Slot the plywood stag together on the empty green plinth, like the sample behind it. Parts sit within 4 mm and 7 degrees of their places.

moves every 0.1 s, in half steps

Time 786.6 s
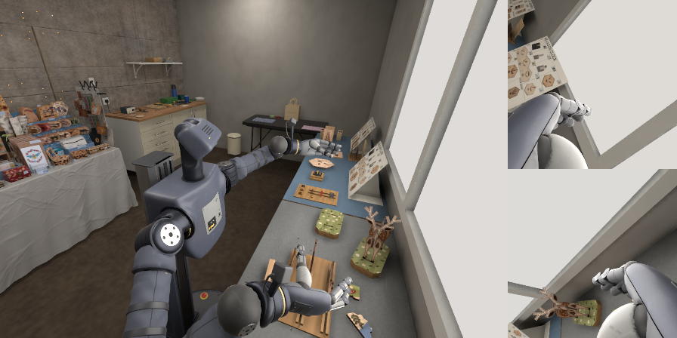C525 R543598342545505589582538456096t515488623i521606624m504606625r487607622l472604602e449649302 L583576465584514447446500416096t515512623i521394624m504394625r487393622l472396602e533605540

Rt500501500i500499500m500499500r500499500
R500492500t500509501i500491501m500491500r500491500l500493504
R500482500t500511501i500487501m500488500r500488500l500491505
R500470500t500515501i500486501m500488500r500488500l501491504
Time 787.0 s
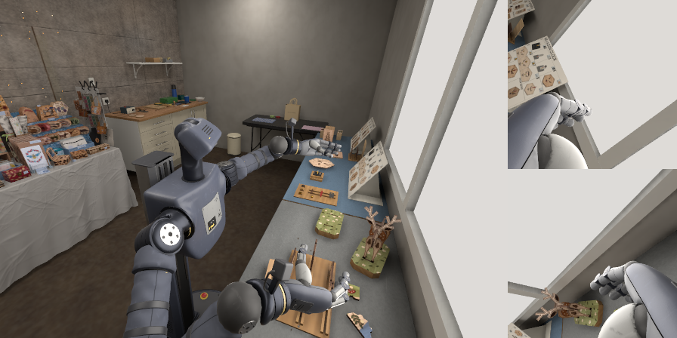C525 R543596342545505589582538456083t515497624i521595625m504597625r487597622l472597606e450647302 L583576465584514447446500416096t515512623i521394624m504394625r487393622l472396602e533605540

R500462500t500513500i500488500m500488500r500488500l501490504
R498470501t500513500i500489500m500488500r500488500l500492503
R500486500t500513500i500489500m500488500r500488500l500486502
Rt500513500i500488500m500488500r500488500l500487500
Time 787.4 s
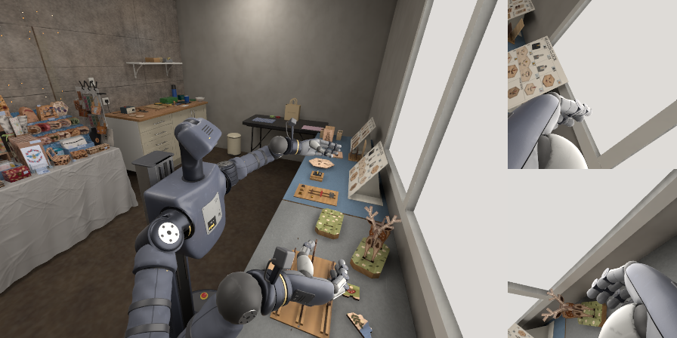C525 R543591342545505589582538456053t515513624i521581626m504582625r488582622l473583610e453644300 L583576465584514447446500416096t515512623i521394624m504394625r487393622l472396602e533605540

Rt500511500i500488500m500488500r500488500l500490499
Rt500509500i500487500m500488500r500488500l500491499
R498498501t500509500i500494500m500488500r500489500l500493500
R498494501t500508500i500494500m500495500r500495500l500494500 L500494500
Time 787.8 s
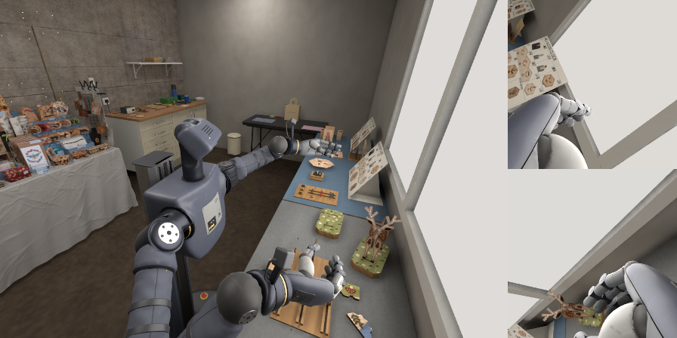C525 R543591342545505589582538456028t515525625i521568626m504568626r488568622l472572609e453644300 L583576465584514447446500416096t515512623i521394624m504394625r487393622l472396602e533605540

R500488500t500503500m500496500r500496500l500495500e500488500 L500486500e500488500
R500480500i500498500l500496500e500478500 L498478501e498476501
R500470500t500504499i500496499m500496499e498470501 L498470501e499468503
R498462501t500502500i500499500m500499500e500462500 L498464501e500462500
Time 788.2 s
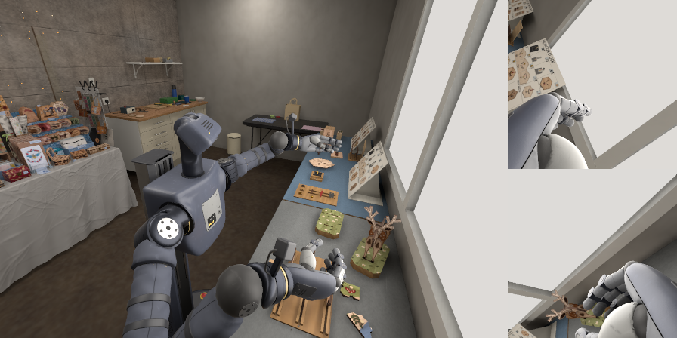C525 R543585342545505589582538456020t515529624i521564625m504564625r488566622l472567609e453639300 L583570465584514447446500416096t515512623i521394624m504394625r487393622l472396602e533601540

R500454500e502458499 L500456500e502458499
R500450500e506452500 L500448500e503456497
R500450500e504454499 L500450500e501454497
R500456500e502458499 L500458500e500458500
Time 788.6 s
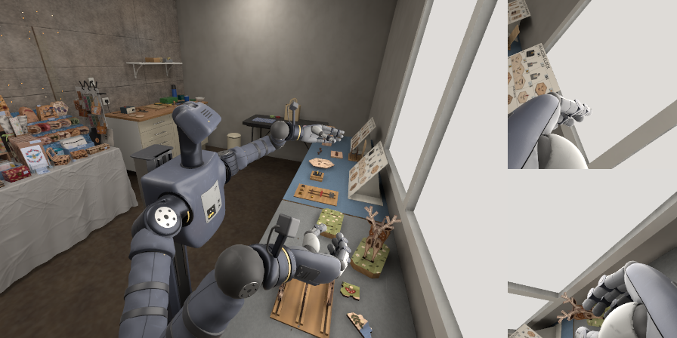C525 R543575342545505589582538456020t515529624i521564626m504565625r488565622l472567609e454629300 L583560465584514447446500416096t515512623i521394624m504394625r487393622l472396602e533591539

R500460500e500460500 L500460500e500462500
R500462500e498462501 L500462500e500462500
R500460500e498460501 L500462500e500460500
R498458501e498458501 L500458500e500458500
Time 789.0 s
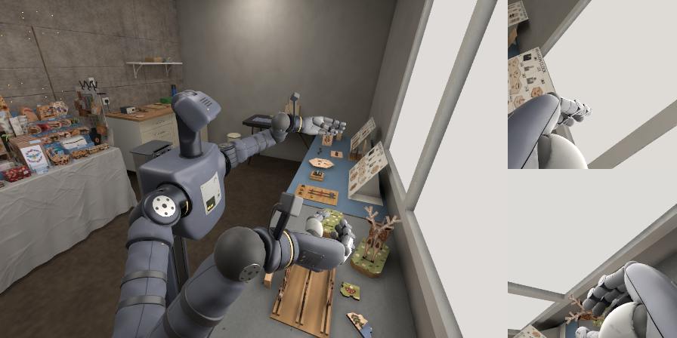C525 R543566342545505589582538456020t515529624i521564626m504565625r488565622l472567609e454621300 L583552465584514447446500416096t515512623i521394624m504394625r487393622l472396602e533583539

R498456501e500456500 L498454501e500456500
R500458500e500458500 L498458501e500458500
R500456500e500458500 L500458500e500458500
R500456500e500456500 L500456500e500456500
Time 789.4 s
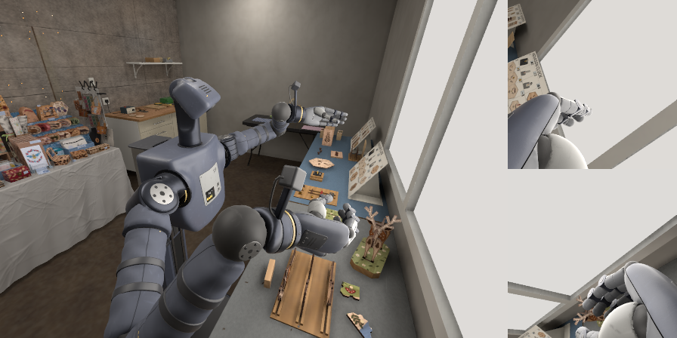C525 R543557342545505589582538456020t515529624i521564626m504565625r488565622l472567609e454611300 L583542465584514447446500416096t515512623i521394624m504394625r487393622l472396602e533574539

R500458500e500458500 L500456500e500456500
R500460500e498460501 L500460500e498458501
R500458500e500458500 L500458500e498458501
R500458500e500458500 L500460500e500460500
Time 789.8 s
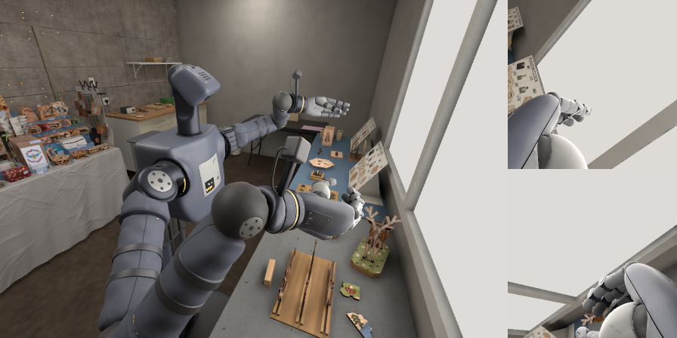C525 R543548342545505589582538456020t515529624i521564626m504565625r488565622l472567609e454602300 L583533465584514447446500416096t515512623i521394624m504394625r487393622l472396602e533564539

R500458500e500458500 L500458500e500460500
R498458501e500458500 L500458500e500458500
R498458501e500458500 L498458501e500458500
R500458500e500458500 L498458501e500458500
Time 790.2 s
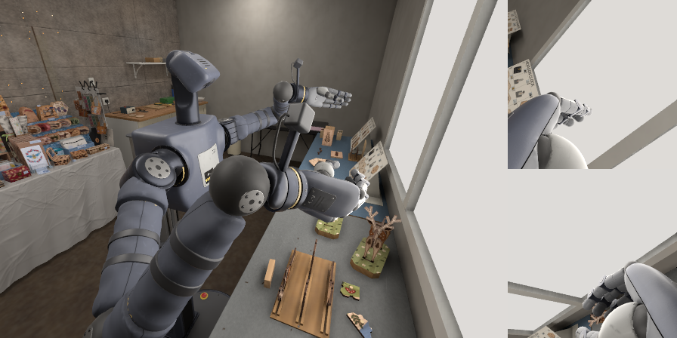C525 R543539342545505589582538456020t515529624i521564626m504565625r488565622l472567609e454593300 L583524465584514447446500416096t515512623i521394624m504394625r487393622l472396602e533556539

R500458500e500458500 L500458500e500458500
R500458500e500458500 L500458500e500458500
R500460500e500460500 L500460500e500458500
R500460500e500460500 L500460500e500460500
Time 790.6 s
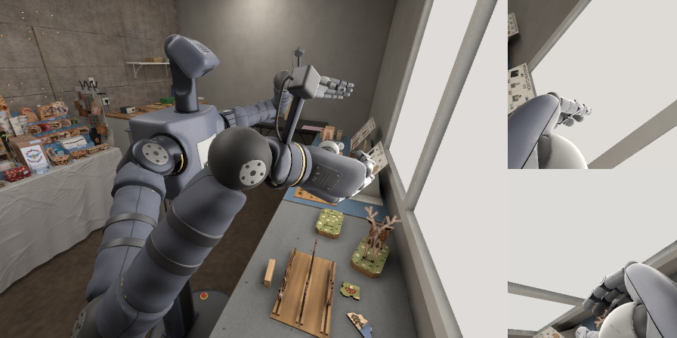C525 R543530342545505589582538456020t515529624i521564626m504565625r488565622l472567609e454584300 L583515465584514447446500416096t515512623i521394624m504394625r487393622l472396602e533546539

R500460500e500460500 L500460500e500460500
R500460500e498460501 L500460500e500460500
R498466501e494464502 L500466500e497460503
R498476501e494472502 L498476501e497468503
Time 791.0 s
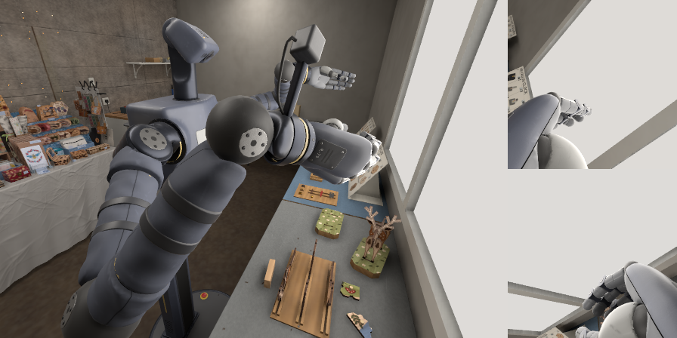C525 R543522342545505589582538456020t515529624i521564626m504565625r488565622l472567609e453576300 L583507465584514447446500416096t515512623i521394624m504394625r487393622l472396602e533538539

R500486500e496482501 L498484501e496480501
R500492500
hold
hold
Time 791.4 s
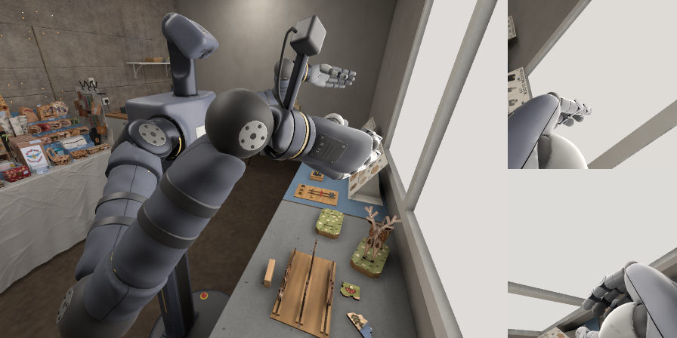C525 R543521342545505589582538456020t515529624i521564626m504565625r488565622l472567609e453574300 L583506465584514447446500416096t515512623i521394624m504394625r487393622l472396602e532535540

hold
hold
hold
B500500496
B500500489
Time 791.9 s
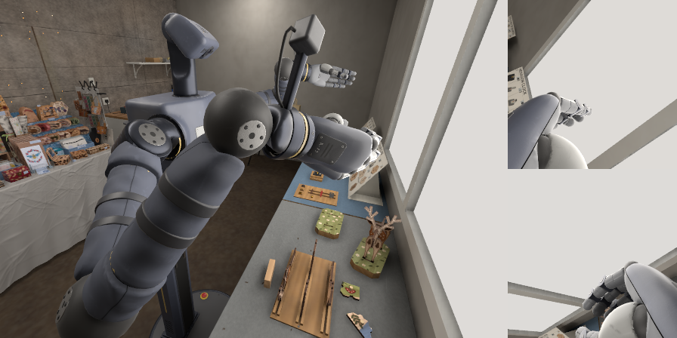C525 R542521342546505589581538456020t515529624i521564626m504565625r488565622l472567609e452574300 L583506464583514446446500416096t515512623i521394624m504394625r487393622l472396602e533535540

B500500480
B500500472
R499500496 L499498496 B500500464
L499498496 B500500456
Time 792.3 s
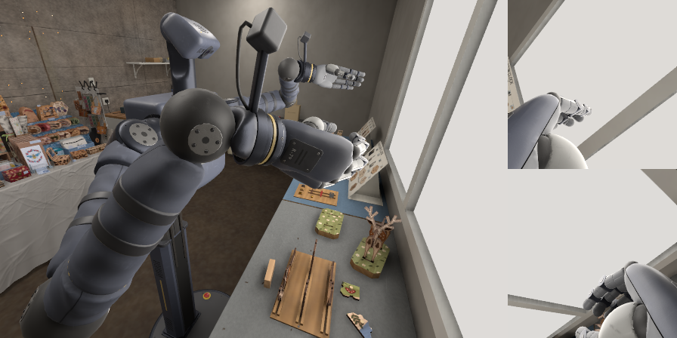C525 R534521333553505584577538449020t515529624i521564626m504565625r488565622l472567609e442574300 L586506451578514439438500421096t515512623i521394624m504394625r487393622l472396602e541535532

R497500497 B500500449
L499500498 B500500443
L499500498 B500500437
B500500431
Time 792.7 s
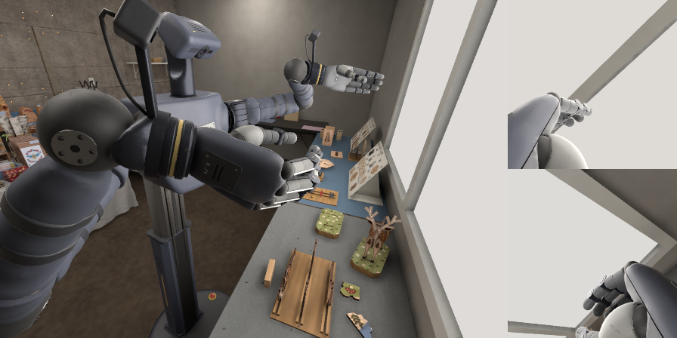C525 R514521317567505574567538436020t515529624i521564626m504565625r488565622l472567609e419574301 L586506425566514426426500433096t515512623i521394624m504394625r487393622l472396602e555535513

L499498498 B500500427
B500500423
R497498499 L497498499 B500500420
B500500418
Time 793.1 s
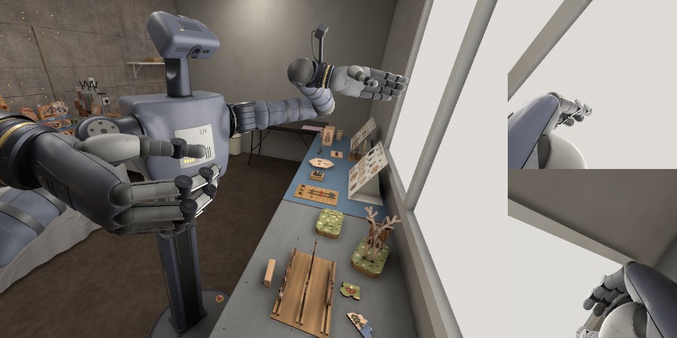C525 R484521303583505556550538422020t515529624i521564626m504565625r488565622l472567609e389574309 L580506391547514413412500452096t515512623i521394624m504394625r487393622l472396602e570535484

B500500417
B500500416
B500500416
B500500417
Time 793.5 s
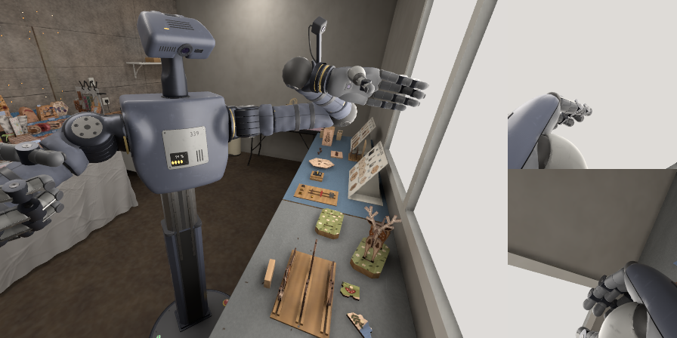C525 R450521296594505534529538412020t515529624i521564626m504565625r488565622l472567609e359574325 L564506357524514404403500476096t515512623i521394624m504394625r487393622l472396602e578535450

B500500420
B500500423
L501500502 B500500427
B500500431
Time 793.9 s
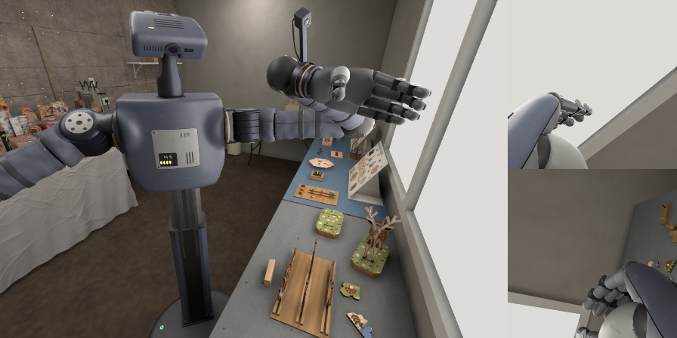C525 R418521297599505512509538408020t515529624i521564626m504565625r488565622l472567609e336574347 L543506331502514401400500498096t515512623i521394624m504394625r487393622l472396602e578535418

B500500437
R503500501 B500500443
B500500449
B500500456
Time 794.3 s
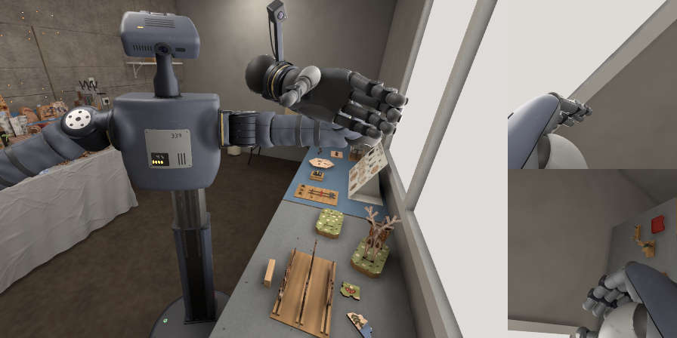C525 R396521302600505495493538408020t515529624i521564626m504565625r488565622l472567609e322574366 L524506315486514402401500515096t515512623i521394624m504394625r487393622l472396602e573535394

L503500503 B500500464
B500500472
R504498500 B500500481
B500500489
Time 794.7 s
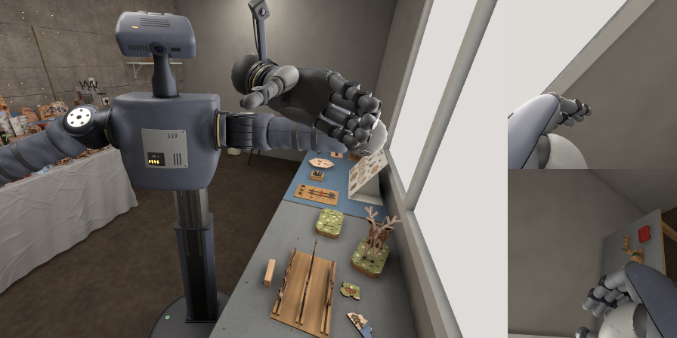C525 R386521306599505488487538408020t515529624i521564626m504565625r488565622l472567609e316574377 L515506309478514403402500522096t515512623i521394624m504394625r487393622l472396602e569535382

R504500499 L504500500 B498500496
B491500500
B480500501
B468500500
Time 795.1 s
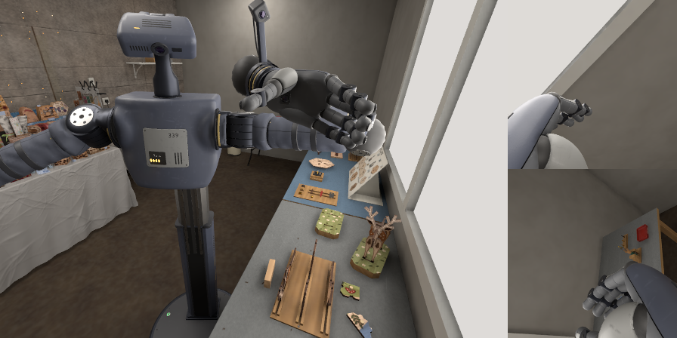C525 R386522309599505487486538409020t515529624i521564626m504565625r488565622l472567609e316574381 L515507312478515404403499522096t515512623i521394624m504394625r487393622l472396602e568535386

B457500500
B448500500
B441500500
B437500500
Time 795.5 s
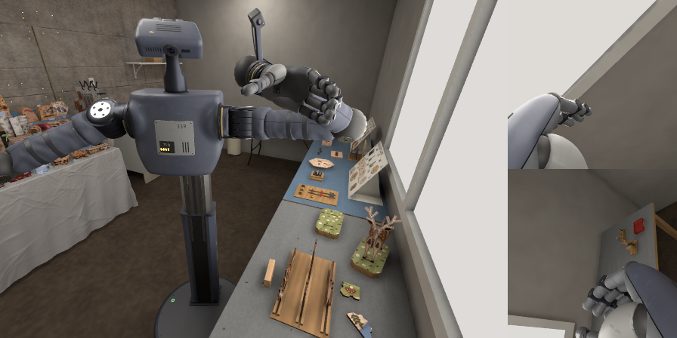C525 R385521335599505487486538408020t515529624i521564626m504565625r488565622l472567609e316574402 L514506338478514403403500522096t515512623i521394624m504394625r487393622l472396602e568535407

B434500500
L500500500 B434500500
B436500500
B441500500
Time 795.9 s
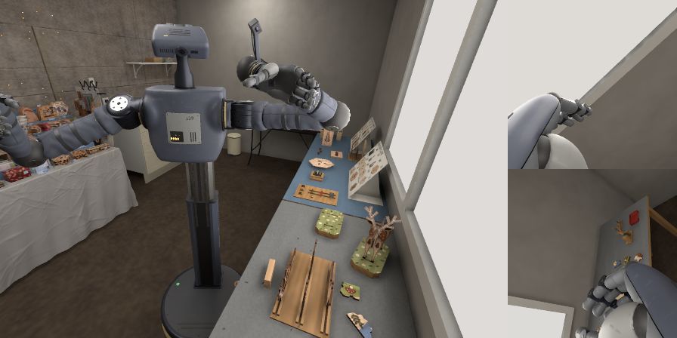C525 R384521363599505487486538408020t515529624i521564626m504565625r488565622l472567609e315574430 L514506366478514403403500522096t515512623i521394624m504394625r487393622l472396602e567535435

B447500500
B455500500
B465500500
B476500500
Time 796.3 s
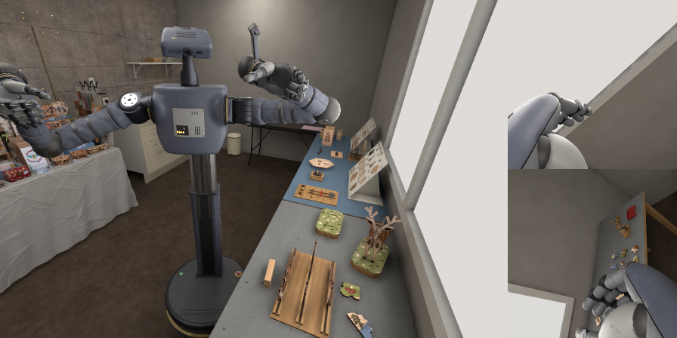C525 R384520381599505487486538408020t515529624i521564626m504565625r488565622l472567609e314574450 L513506385478514403403500522096t515512623i521394624m504394625r487393622l472396602e566535455

B489500500
B497500502
B501500507
B501500515
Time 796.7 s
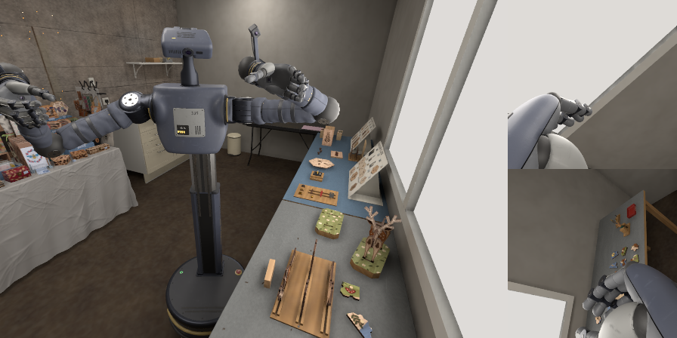C525 R385521381599505488487538408020t515529624i521564626m504565625r488565622l472567609e315574452 L514506385479514403402500521096t515512623i521394624m504394625r487393622l472396602e567535459

B500500523
R505496507 B500500530
L504498509 B500500537
B500500543
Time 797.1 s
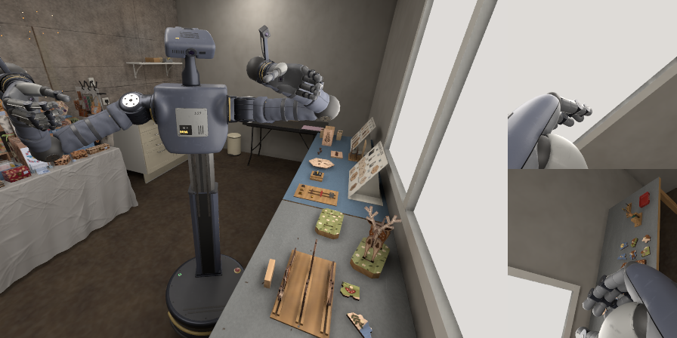C525 R398520377600505498496538407020t515529624i521564626m504565625r488565622l472567609e320574442 L526506394488514402401500512096t515512623i521394624m504394625r487393622l472396602e571535470

B500500549
L501500497 B500500554
R502500499 L503500501 B500500560
B500500565
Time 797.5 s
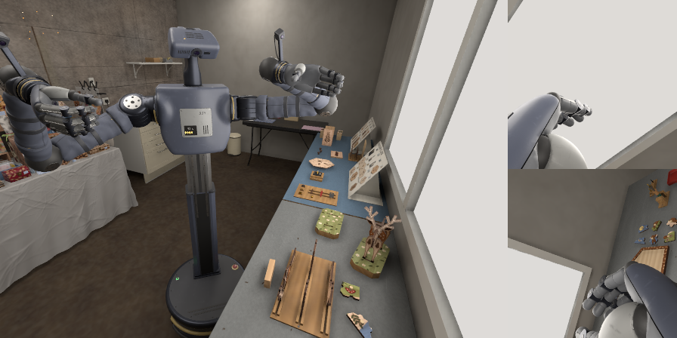C525 R421521372599505515512538408020t515529624i521564626m504565625r488565622l472567609e333574424 L545506410505514401400500495096t515512623i521394624m504394625r487393622l472396602e576535492

B500500570
B500500573
B500500577
L500500500 B500500580
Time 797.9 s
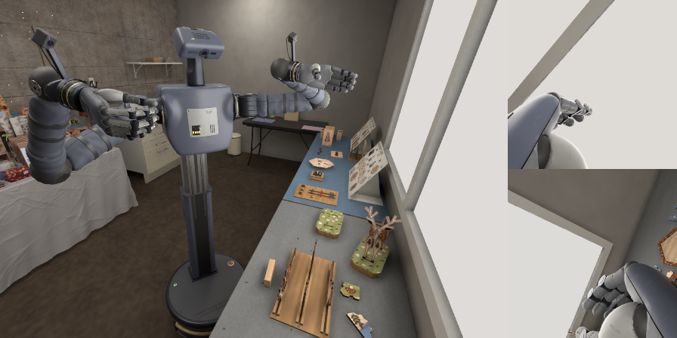C525 R453521372593505536532538413020t515529624i521564626m504565625r488565622l472567609e354574404 L564506437527514405404500473096t515512623i521394624m504394625r487393622l472396602e577535522

R500500500 B500500582
B500500584
B500500585
B500500586
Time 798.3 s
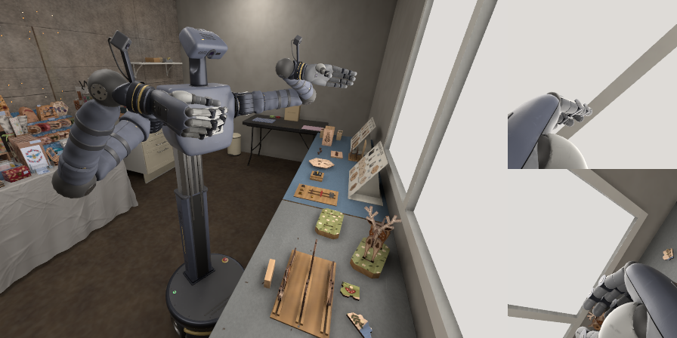C525 R487521381581505558552538424020t515529624i521564626m504565625r488565622l472567609e383574387 L579506471550514414413500450096t515512623i521394624m504394625r487393622l472396602e569536557

B500500586
B500500585
B500500584
B500500582
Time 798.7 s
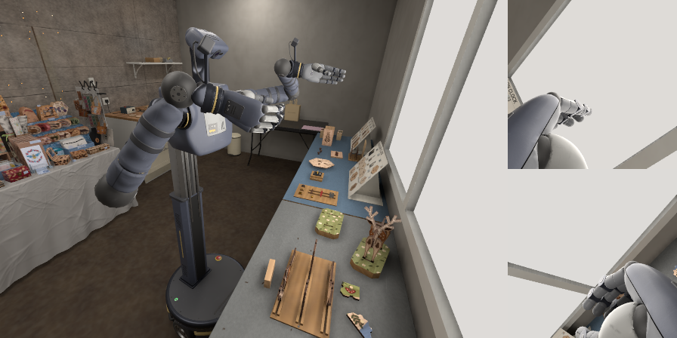C525 R518521397564505577570538439020t515529624i521564626m504565625r488565622l472567609e416574377 L584506508569514429429500430096t515512623i521394624m504394625r487393622l472396602e554536589

B500500579
B500500575
R498500501 B500500572
B500500568
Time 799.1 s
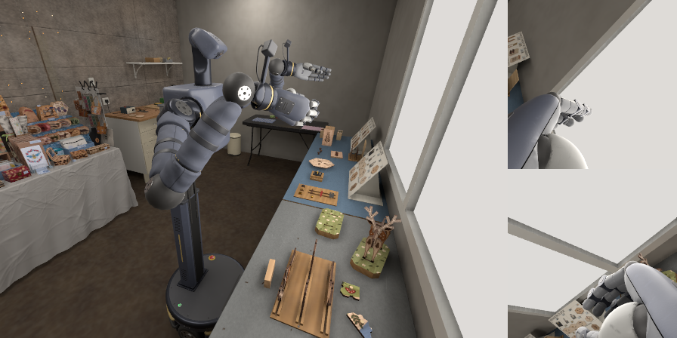C525 R541521418545505589582538456020t515529624i521564626m504565625r488565622l472567609e447574376 L581506541583514447446500416096t515512623i521394624m504394625r487393622l472396602e533536613

B500500563
B500500558
B500500553
R499500498 L499500498 B500500546
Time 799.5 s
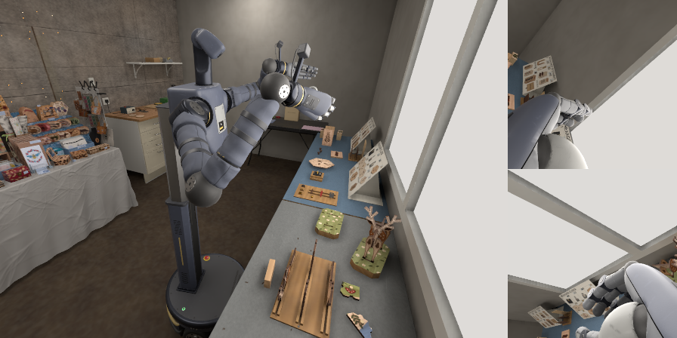C525 R555521437530505595588538471020t515529624i521564626m504565625r488565622l472567609e471574380 L574506565591514461461500408096t515512623i521394624m504394625r487393622l472396602e513536629

B500500540
R499500496 B500500533
L500498496 B500500527
B500500519
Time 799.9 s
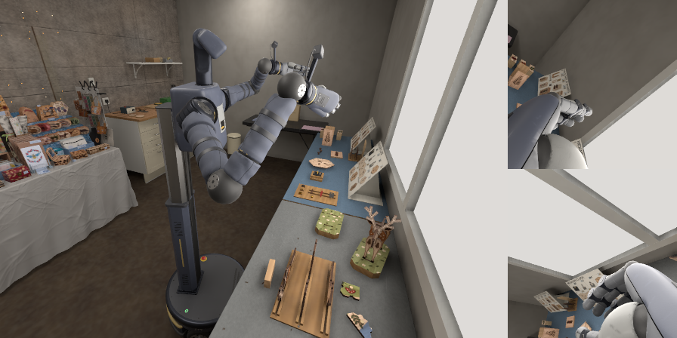C525 R562521449520505598590538479020t515529624i521564626m504565625r488565622l472567609e484574384 L569506578594514470470500405096t515512623i521394624m504394625r487393622l472396602e501535636

R499500498 B500500512
R499500496 L501500497 B500500505
hold
hold
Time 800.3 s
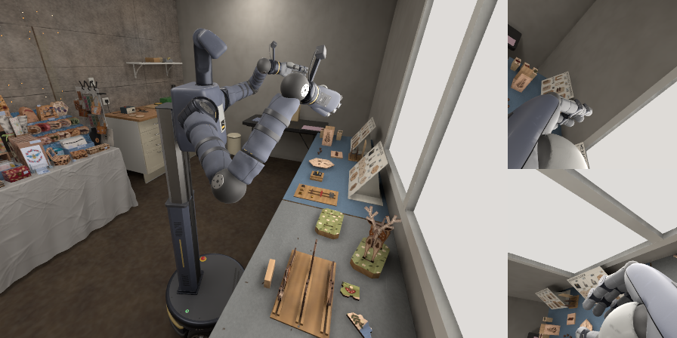C525 R563521450519505598590538480020t515529624i521564626m504565625r488565622l472567609e487574385 L568506579595514472471500404096t515512623i521394624m504394625r487393622l472396602e499535637

hold
hold
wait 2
R499498503503498501500
R499494509510498503500e500502500
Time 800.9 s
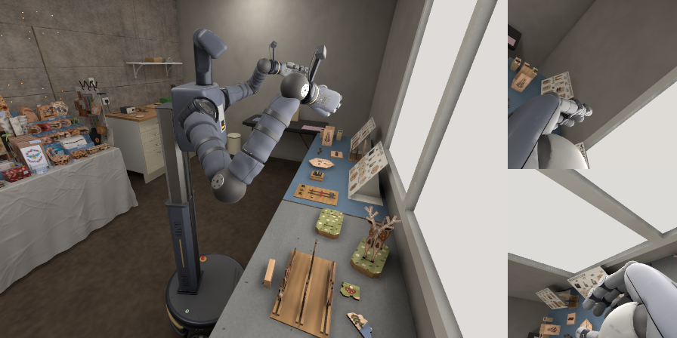C525 R562521450519505598590538481020t515529624i521564626m504565625r488565622l472567609e487574385 L568506579595514472471500404096t515512623i521394624m504394625r487393622l472396602e499535637

R498490516517496504500e501504502
R496484523523492504500e501502502
R496480527531490507500e501502502
R495476530537490511500e501504502
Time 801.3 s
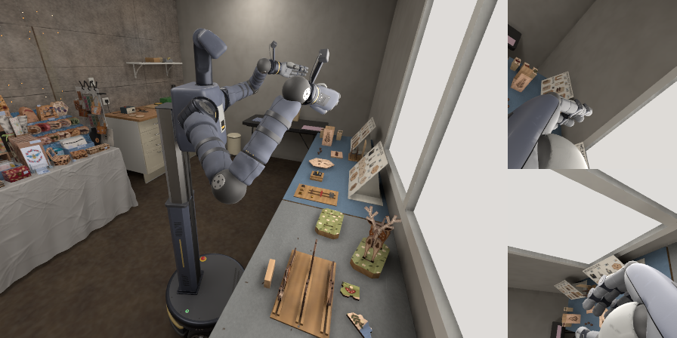C525 R562517455514489598589544492020t515529624i521564626m504565625r488565622l472567609e487574386 L568506579595514472471500404096t515512623i521394624m504394625r487393622l472396602e499535637

R495470532544488515500e501504502
R495466530553484520500e501506504
R497464525559482524500e502508506
R501462519565482528500e502508506
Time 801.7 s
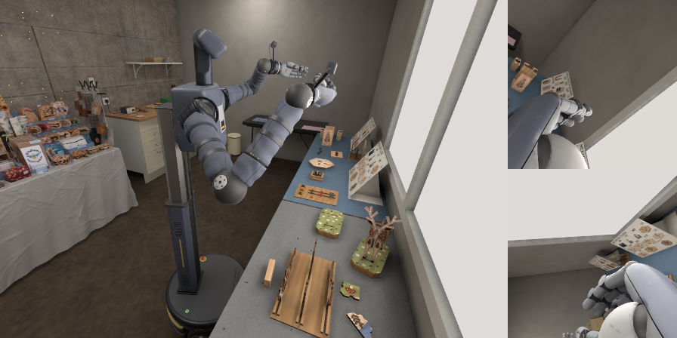C525 R560508461508455589582554521020t515529624i521564626m504565625r488565622l472567609e488576386 L568506579595514472471500404096t515512623i521394624m504394625r487393622l472396602e499535637

R505464513570482535500e500508504
R512468504574480542500e500510504
R523474493579478548500e502510506
R534484482583478553500e502512506
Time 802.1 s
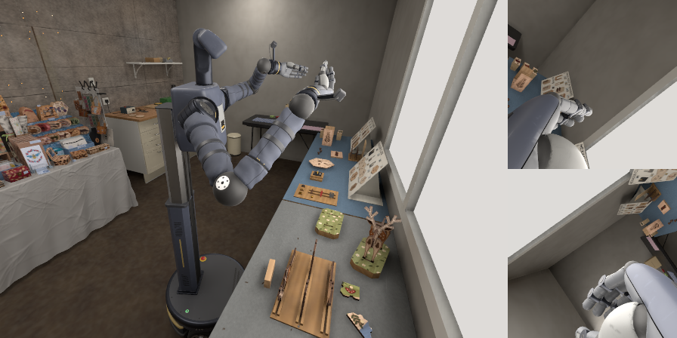C525 R564500460517418554558553562020t515529624i521564626m504565625r488565622l472567609e488577387 L568506579595514472471500404096t515512623i521394624m504394625r487393622l472396602e499535637

R545498474585480559500e500512506
R557518465589482564500e500512506
R566540461591482568500
R571566462592484571500
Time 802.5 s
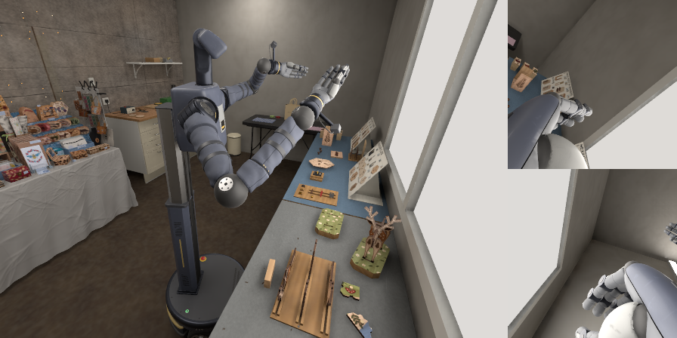C525 R577503451554416501529520594020t515529624i521564626m504565625r488565622l472567609e488580389 L568506579595514472471500404096t515512623i521394624m504394625r487393622l472396602e499535637

R572592463591488574500
R569618467590494576500
R558640473589498579500e498514507
R545660482585504580500e500510504
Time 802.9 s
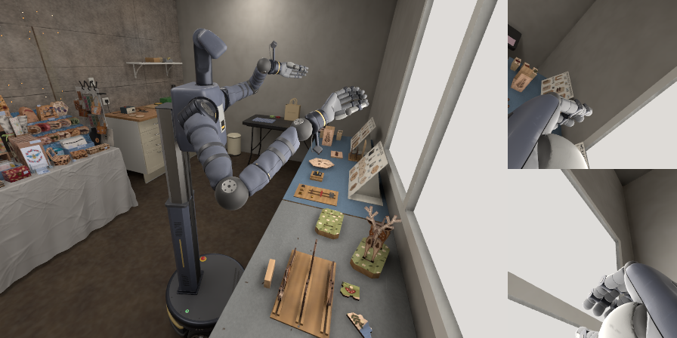C525 R593530443589471465526469591020t515529624i521564626m504565625r488565622l472567609e488583390 L568506579595514472471500404096t515512623i521394624m504394625r487393622l472396602e499535637

R525672488580512578500e500508504
R505670485567522573500e497508503
R487658473554530567500e494506502
R473646463545536560500e493504498
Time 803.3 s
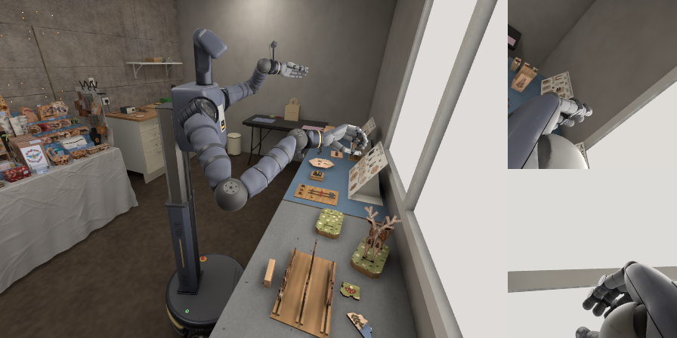C525 R595568439580540455560451563020t515529624i521564626m504565625r488565622l472567609e487585391 L568506579595514472471500404096t515512623i521394624m504394625r487393622l472396602e499535637

R462632457536542554500e496504500
R455614447525546548500e496506501
R451596442516548541500e496506501
R448582443512546536500e496506501
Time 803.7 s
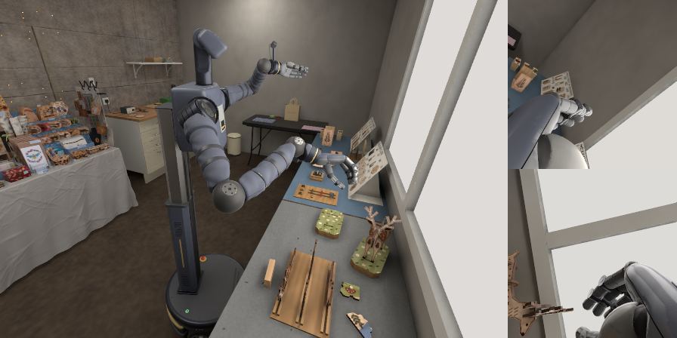C525 R584595428543573447590468529020t515529624i521564626m504565625r488565622l472567609e486586391 L568506579595514472471500404096t515512623i521394624m504394625r487393622l472396602e499535637

R447568448508544531500e496506501
R446558455505540528500e496504501
R447550463503536525500e496504501
R451540468502532521500e496504501
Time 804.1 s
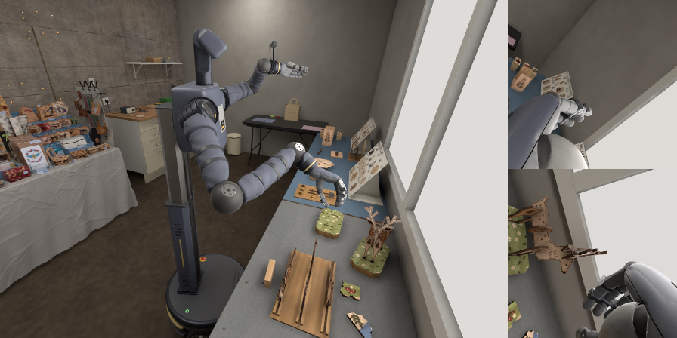C525 R571609418510582443599487499020t515529624i521564626m504565625r488565622l472567609e484587391 L568506579595514472471500404096t515512623i521394624m504394625r487393622l472396602e499535637

R457532474501528519500e498504501
R464524480501522514500
R471516486500516511500
R479510491499512509500
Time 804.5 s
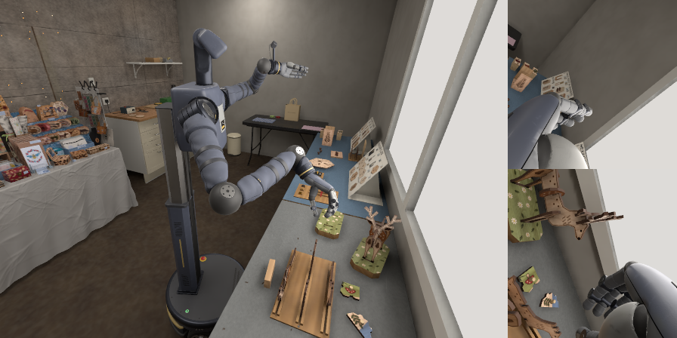C525 R562614413491582444598498482020t515529624i521564626m504565625r488565622l472567609e484588391 L568506579595514472471500404096t515512623i521394624m504394625r487393622l472396602e499535637

R490506495
hold
hold
hold
R500504500 L500504500
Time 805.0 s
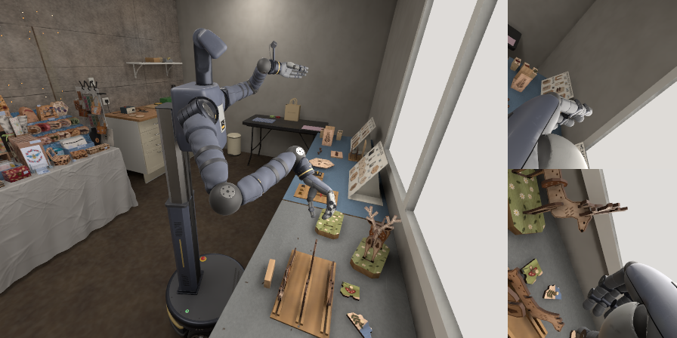C525 R561615412488582444598500479020t515529624i521564626m504565625r488565622l472567609e484588391 L568506579595514472471500404096t515512623i521394624m504394625r487393622l472396602e499535637

R498518501500502500500e502516499 L500518500e500518500
R498534501e502532499 L500534500e500536500
R500540500500500500500e502540499 L500540500e500542500
R502534499e502536499 L500534500e502536499
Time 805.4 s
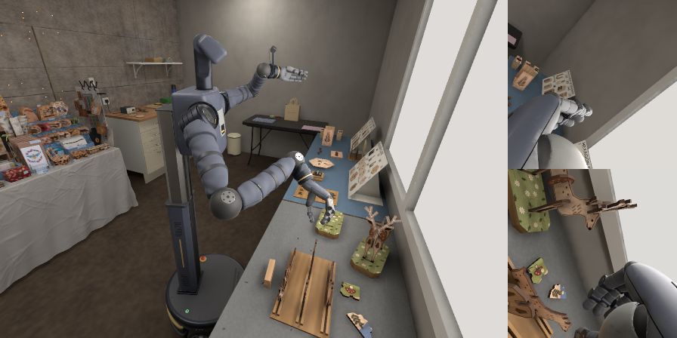C525 R561621413488582444598500479020t515529624i521564626m504565625r488565622l472567609e484593391 L568512579595514472471500404096t515512623i521394624m504394625r487393622l472396602e499541637

R500520500e500524500 L500520500e502522499
hold
hold
hold
